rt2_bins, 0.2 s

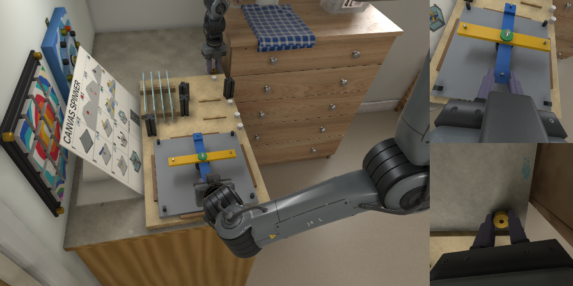R 137 -575 820, -1 0 -100, -99 -17 1, 28. L 275 54 889, 0 -74 -68, -100 0 0, 27. Base. Camera 373 506 1572, -16 -65 -74, -98 19 4

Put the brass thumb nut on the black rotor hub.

0 128 128 146 128 128 128 255 128 128 128 128 128 128 255 128 128 128
